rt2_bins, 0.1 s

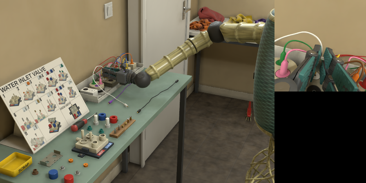R 1030 -223 89, 100 -7 0, -7 -100 0, 10. Base. Camera -23 1583 906, 39 -82 -41, -90 -43 0

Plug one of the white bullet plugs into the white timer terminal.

0 128 128 125 127 129 128 255 128 128 128
